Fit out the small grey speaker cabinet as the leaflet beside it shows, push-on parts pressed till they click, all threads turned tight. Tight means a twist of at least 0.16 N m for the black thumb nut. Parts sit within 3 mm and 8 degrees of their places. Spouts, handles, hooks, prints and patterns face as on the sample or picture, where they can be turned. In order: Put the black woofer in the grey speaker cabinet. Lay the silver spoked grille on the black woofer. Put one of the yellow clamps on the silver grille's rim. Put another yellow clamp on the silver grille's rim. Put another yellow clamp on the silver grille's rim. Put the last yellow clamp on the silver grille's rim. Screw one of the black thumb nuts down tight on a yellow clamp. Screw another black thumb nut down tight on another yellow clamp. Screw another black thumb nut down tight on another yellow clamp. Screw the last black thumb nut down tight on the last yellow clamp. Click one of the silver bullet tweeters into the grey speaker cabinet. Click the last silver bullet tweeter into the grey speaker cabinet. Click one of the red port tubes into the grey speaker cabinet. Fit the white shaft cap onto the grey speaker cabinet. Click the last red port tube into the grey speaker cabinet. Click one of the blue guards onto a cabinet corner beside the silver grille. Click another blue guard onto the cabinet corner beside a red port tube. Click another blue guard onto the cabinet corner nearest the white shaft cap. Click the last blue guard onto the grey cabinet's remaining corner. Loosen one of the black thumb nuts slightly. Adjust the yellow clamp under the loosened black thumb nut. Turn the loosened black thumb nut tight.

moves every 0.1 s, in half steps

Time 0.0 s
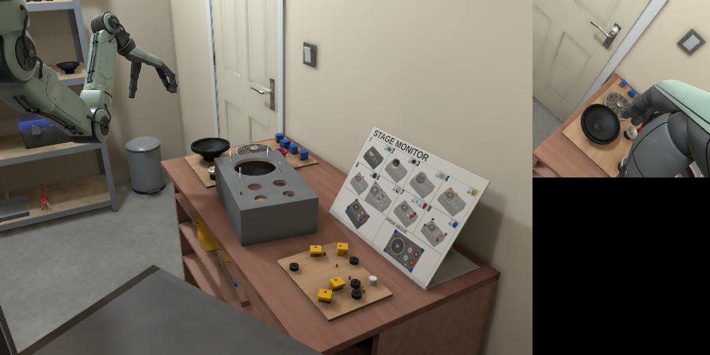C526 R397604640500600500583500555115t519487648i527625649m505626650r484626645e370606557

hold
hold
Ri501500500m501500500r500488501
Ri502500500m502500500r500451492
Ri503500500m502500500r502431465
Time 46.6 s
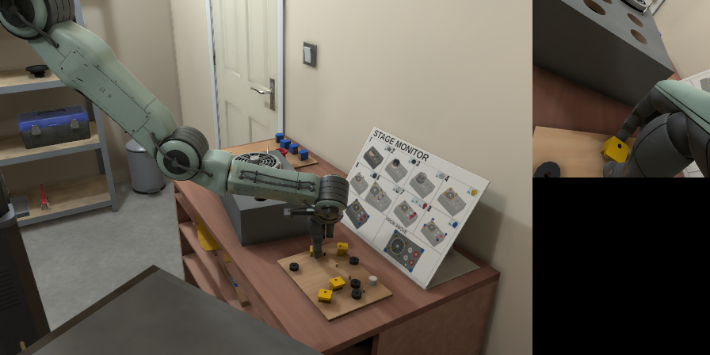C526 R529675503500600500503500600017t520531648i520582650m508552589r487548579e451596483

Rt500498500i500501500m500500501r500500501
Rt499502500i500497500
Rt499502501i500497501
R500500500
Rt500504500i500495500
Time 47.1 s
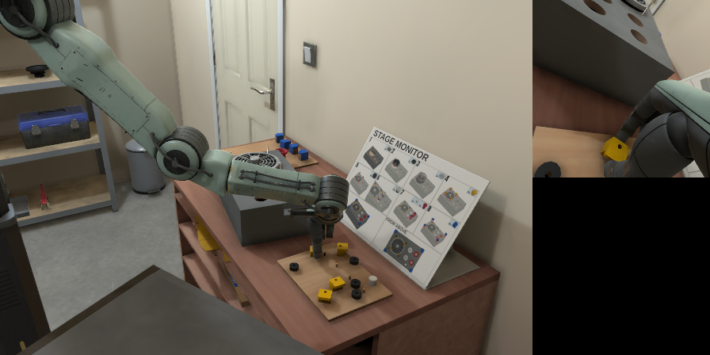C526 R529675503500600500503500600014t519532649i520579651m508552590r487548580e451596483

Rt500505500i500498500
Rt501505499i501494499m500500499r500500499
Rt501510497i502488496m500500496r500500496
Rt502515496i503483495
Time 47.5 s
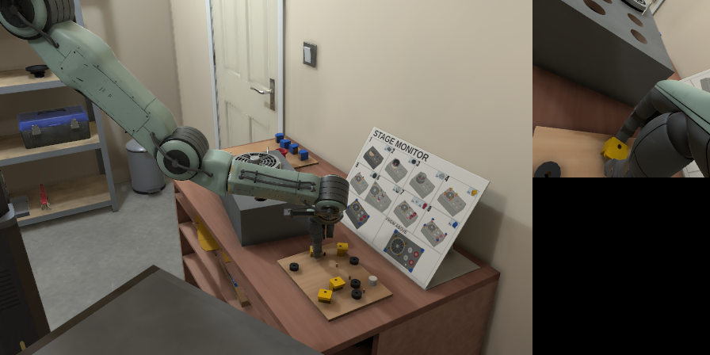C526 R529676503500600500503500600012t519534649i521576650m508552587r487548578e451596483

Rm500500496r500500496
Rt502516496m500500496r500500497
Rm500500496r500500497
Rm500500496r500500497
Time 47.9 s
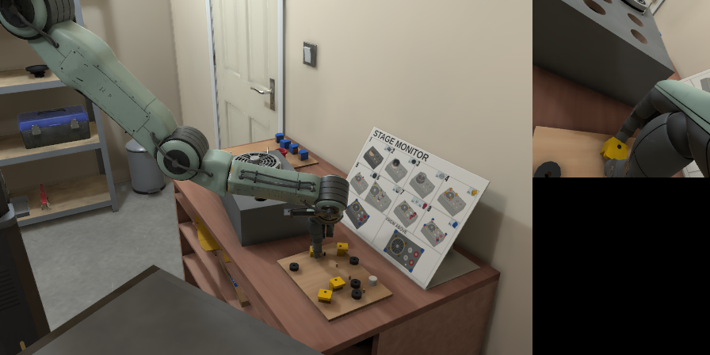C526 R529676503500600500503500600011t519534649i521576650m508552582r487548574e451596483

Rm500500496r500501497
R500486500m500500496r500501497
R500470500
R498452503500508500500m500501497r500501497
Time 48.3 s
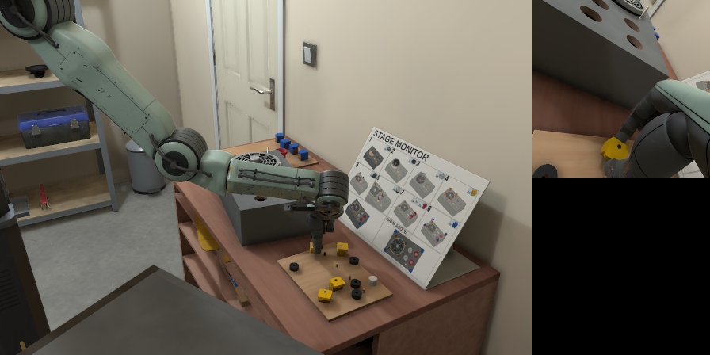C526 R529671503500600500504500600011t519534649i521576650m508553578r487549570e450597483

R498440508500516500500
R494438517500524500500
R492440528502532501500m500501499r500502499
R489448538502536501500
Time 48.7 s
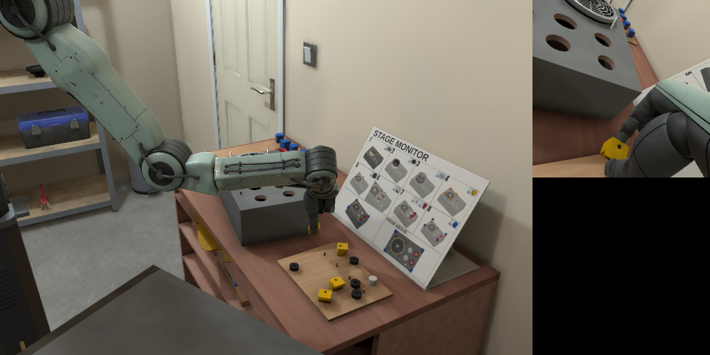C526 R528658508501600500524500597012t519534649i521576650m508554576r487551568e441604485

R487456541500536500500
R487462544499536502500
R487466544502536501500
R487468544502536501500
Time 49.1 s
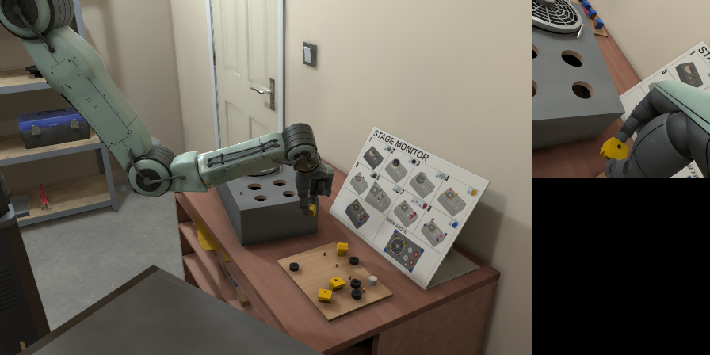C526 R525650517500600500550500587012t519534649i521576650m508554575r487552567e431610489

R486472545500536500500
R486474545500536500500
R486476545500536500500
R486478545501536498500
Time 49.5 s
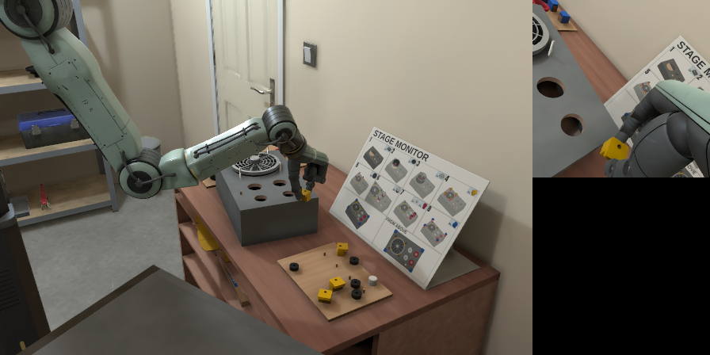C526 R522644527500600500572500569012t519534649i521576650m508554575r487552567e424614494

R486480545501536498500
R486480545500534500500
R486482545500534500500
R486484545500536500500
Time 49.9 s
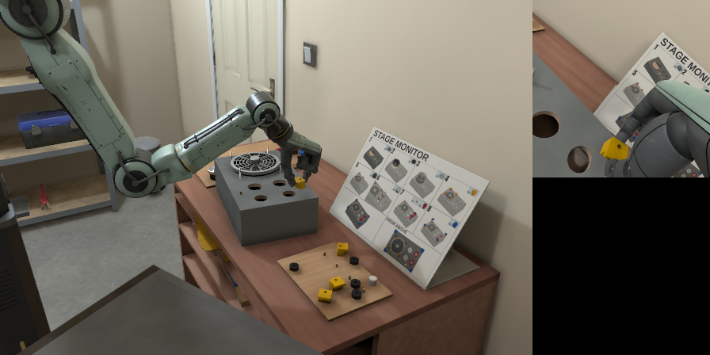C526 R519640537500600500588499548012t519534649i521576650m508554575r487552567e418616499

R485484547500536500500
R485484547500536500500
R485486547500536500500
R486486550500534500500
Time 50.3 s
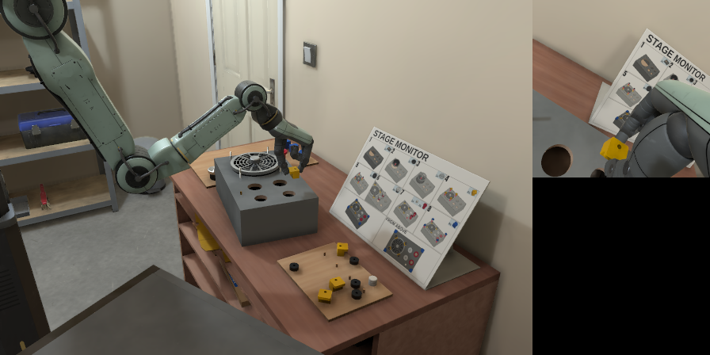C526 R516636547501600500598499521012t519534649i521576650m508554575r487552567e416616504

R486488550500534500500t503516496
R486488550500536500500
R485490552500536500500
R484490553500536500500
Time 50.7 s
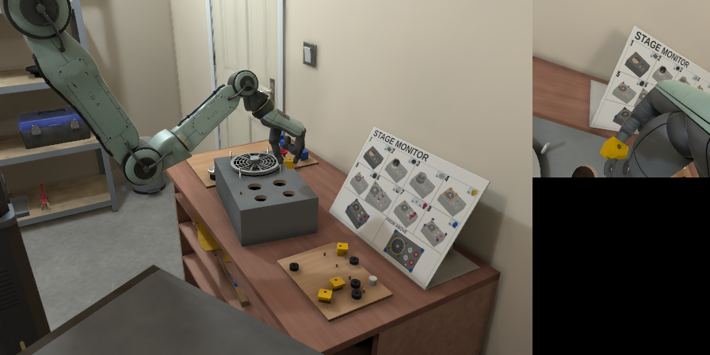C526 R512634559501600500600499494012t520534649i521576650m508554575r487552567e416614512

R483492555499536502500
R483494555499534502500
R483496558500534500500
R483502558500534500500
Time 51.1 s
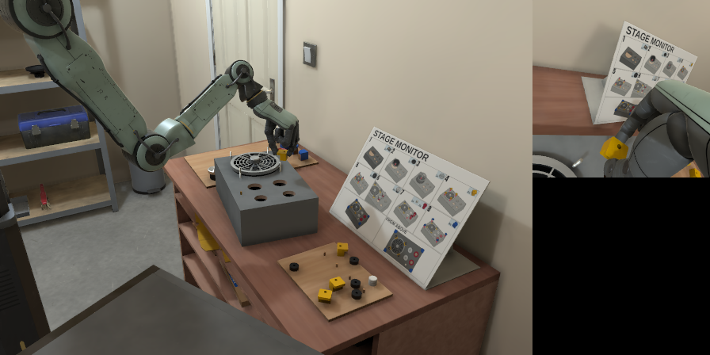C526 R509633571501600500595499468012t520534649i521576650m508554575r487552567e419610522

R483508555502532501500
R488518539502524501500
R495522520500514500500
R500516504500506500500
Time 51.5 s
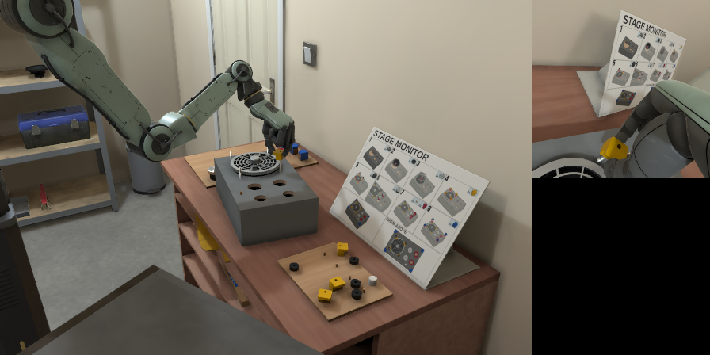C526 R506637578500600500588500453012t520534649i521576650m508554575r487552567e421607530

R500506500
hold
R498500499500500500500
hold
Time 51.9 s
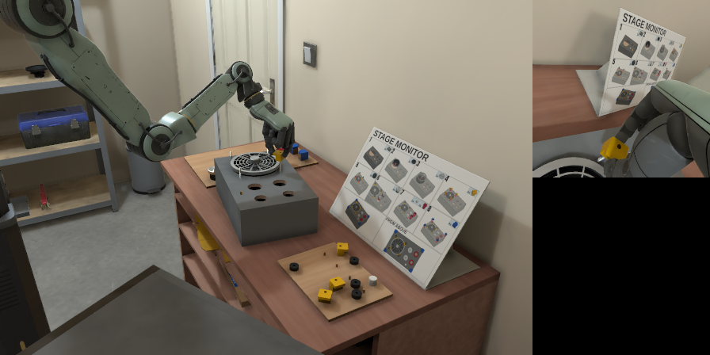C526 R506637578501600500588500453012t520534649i521576650m508554575r487552567e421607530

R500502500
R501506498499500502500
R499510497
R498510499
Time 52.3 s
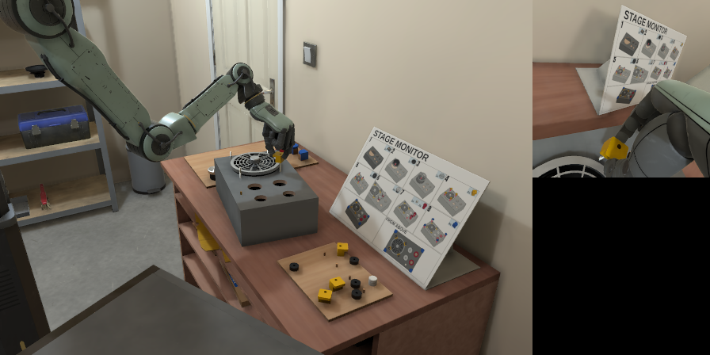C526 R506639578500600500588500452012t520534649i521576650m508554575r487552567e421607530

R500510500
R500510500
R500510500499502502500
R500510500
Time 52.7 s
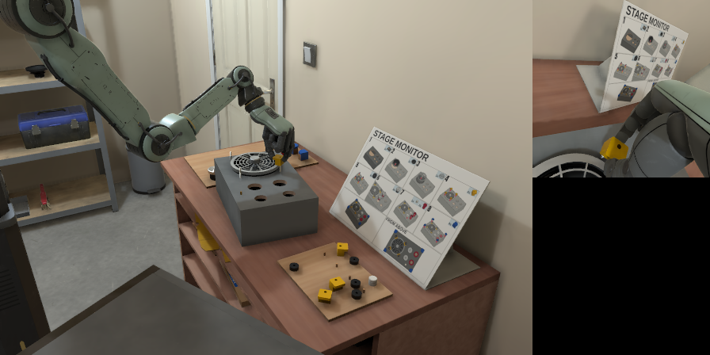C526 R506641578499600499588500452012t520534649i521576650m508554575r487552567e420607529

R503510499
R501510498
R501510498501500503500
R501510498
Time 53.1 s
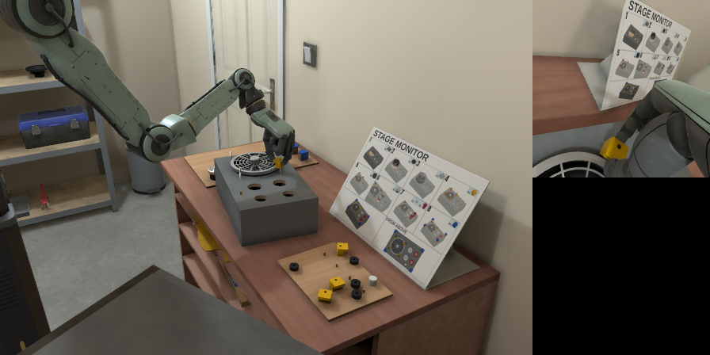C526 R506643578498600499588502452012t520534649i521576650m508554575r487552567e421607529

R502508501
R500510500
R499510502
R497510501
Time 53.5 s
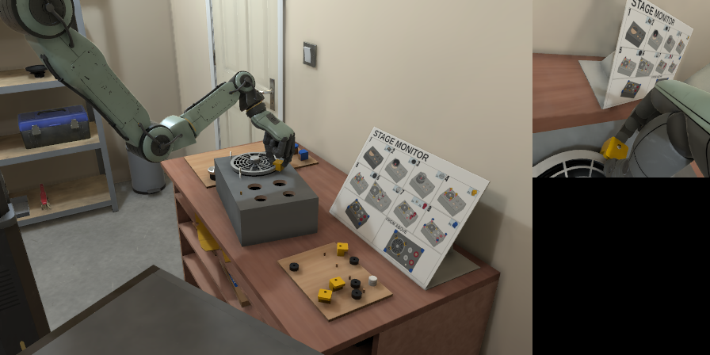C526 R506645578498600499588502452012t520534649i521576650m508554575r487552567e420607529

hold
R500502500
hold
hold
Rt501514496i501488496
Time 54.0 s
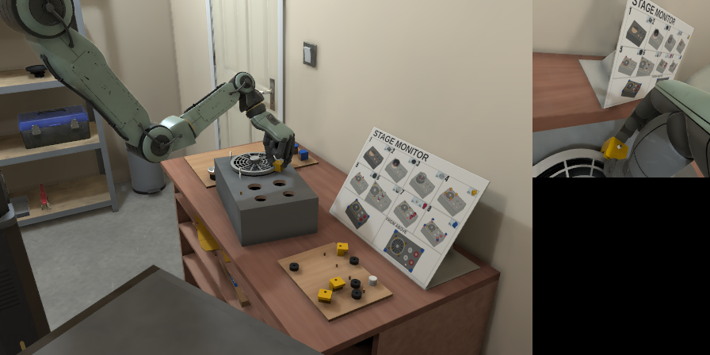C526 R506646578498600500588502452012t520534649i521576650m508554575r487552567e420607529

Rt501506499i501495499
R500498500t500499500i501500500
Ri501500500
Rt500499500
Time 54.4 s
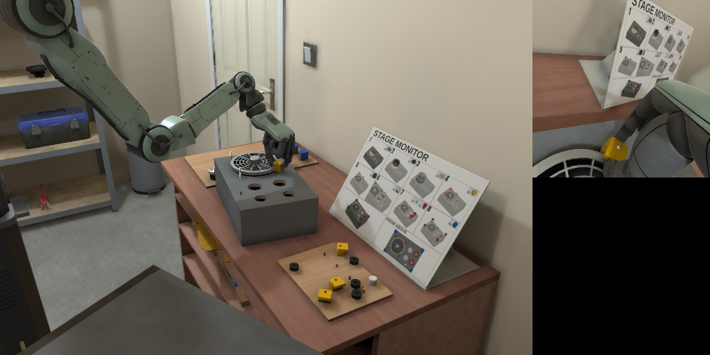C526 R506646578498600500588502452015t520532649i522578650m508554575r487552567e420607529

R500498500t500499500i499501500
R500482500t500498500i499502500
R501466494t500494500i498507500m500499503r500499502
R507462466m500498508r500497507
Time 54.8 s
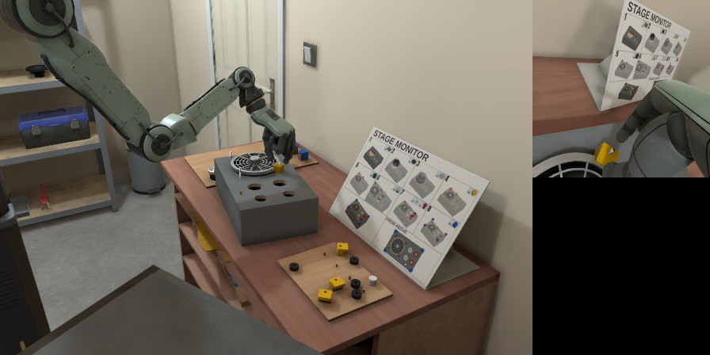C526 R506641577498600500588502452021t520528649i520583650m508553577r487551569e421607529

R512470435499498502500t500501500i500500499m500498509r500497508
R517486412499496502500t500501500i500501500m500499508r500498508
R521502400500496500500t500499500i500502500m500500506
R521510398500496500500m500500503r500500503
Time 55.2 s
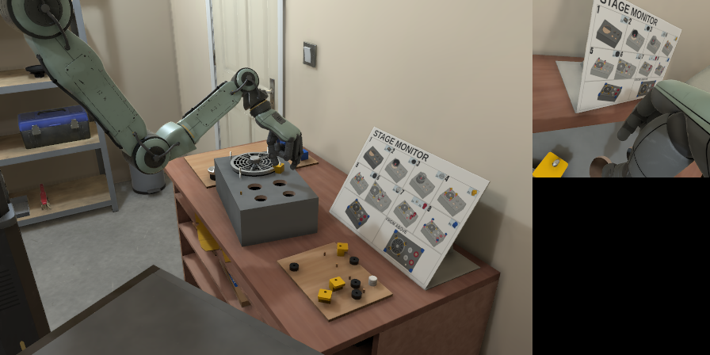C526 R510639557497600500589502454022t520527649i520585650m508552588r487548578e420611520

R520514399498496499500m499501502r500500502
R520516399499494497500m499501502
R519518397499494497500
R518518398500494500500m500500501
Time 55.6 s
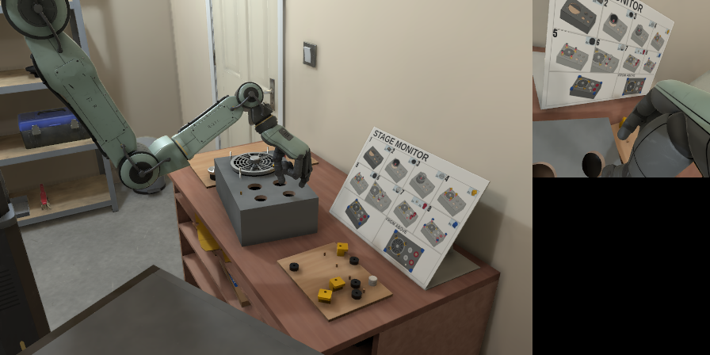C526 R515642535498600499591502458024t520526649i520586650m508552589r487548580e415615508

R520520399500494500500
R521522400498496499500
R520522402499496497500
R519522401499494497500
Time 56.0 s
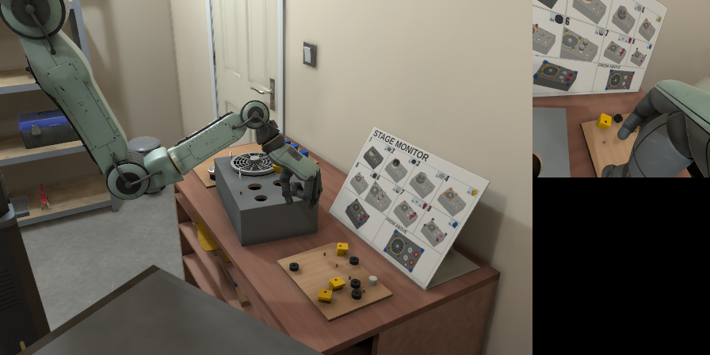C526 R519647513498600500593501462024t520526649i520586650m508552590r487548580e412617500

R518522398498494499500
R520524399498496499500
R519528401501496498500
R519530401501494498500
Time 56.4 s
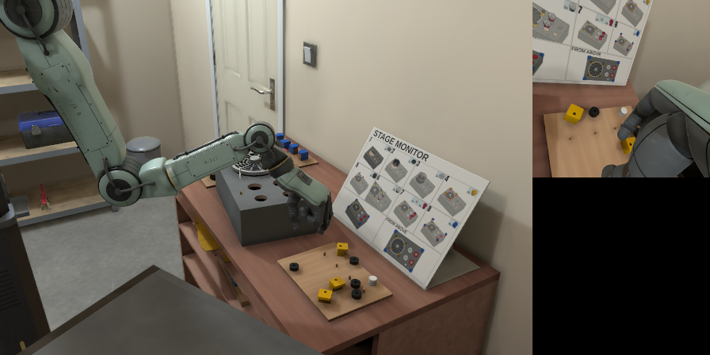C526 R524653490499600500594501466024t520526649i520586650m508552590r487548580e411618493

R519528401
R520530402498496499500
R518534406498496499500
R517538412499496497500
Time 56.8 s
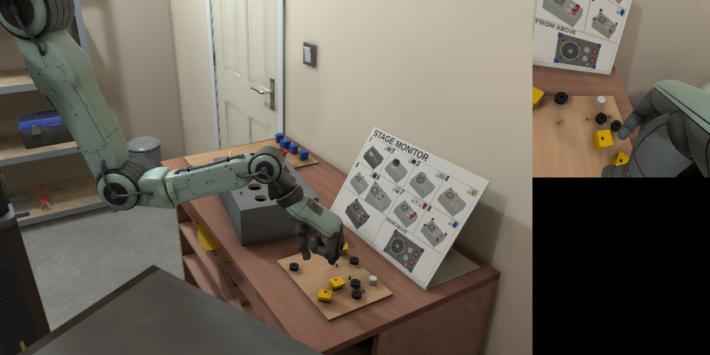C526 R528660469499600500595501470024t520526649i520586650m508552590r487548580e414617487

R517540423499496497500
R510540452
R504536482
R499520497498500499500
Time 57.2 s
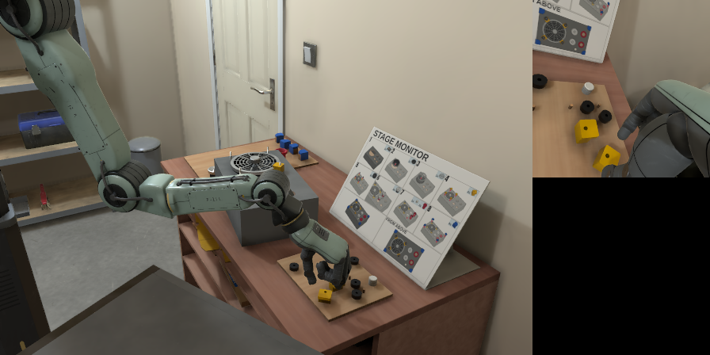C526 R530668460499600500596501471024t520526649i520586650m508552590r487548580e416616483

R499506502
hold
hold
R502510501
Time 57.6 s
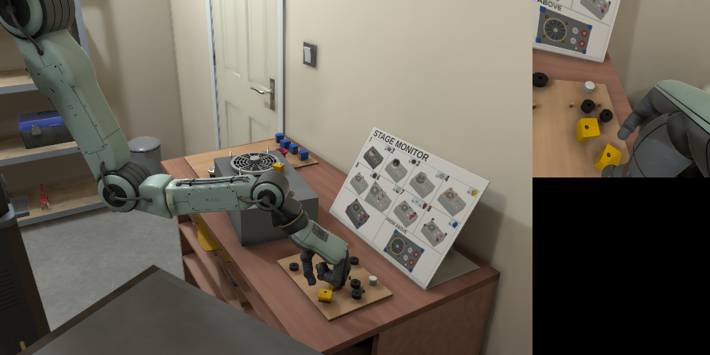C526 R530669460500600500596500471024t520526649i520586650m508552590r487548580e416616484

R503522502
R502528504
R501528503t500503500i500497500
R500524500t500504499
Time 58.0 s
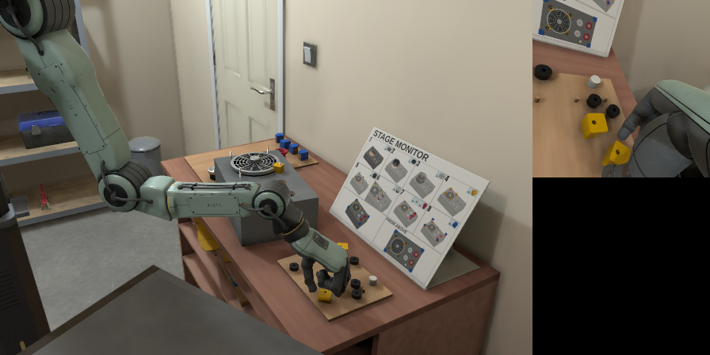C526 R530675460500600500596500471022t520528649i520585650m508552590r487548580e416616484

R500518500t500509498i500492498m500500498r500500498
R500510500t500501500i500498500m500501500r500500501
Rm500500501r500500501
Rr500500501
Rt499500500i500499500
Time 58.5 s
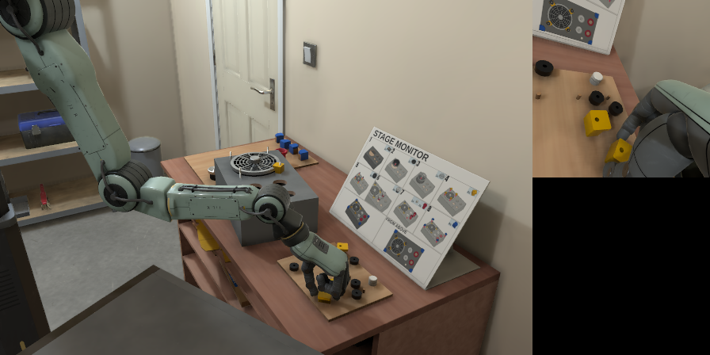C526 R530677460500600500596500471018t520530649i520583650m508552590r487548580e416616484

R500500500500498500500t500504500i500495500
Rt500505500i500494500
Rt500505500i500494500
Rt500502499i500497499
